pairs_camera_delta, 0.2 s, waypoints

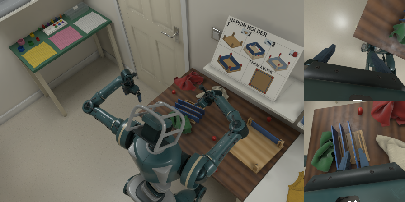R 305 13 1854, -38 24 90, 59 -69 43, 26. L -125 -28 1851, 14 61 78, 80 40 -45, 110. Base. Camera 2369, -14 -61 -78

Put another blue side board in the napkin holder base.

R: position x=-41 y=-3 z=+42 rotation rx=-0.1 ry=-0.5 rz=-0.7 | L: position x=+0 y=+0 z=-1 rotation rx=-0.1 ry=+0.3 rz=-0.2 | base forward=-1 left=+0 turn_left=+0.0
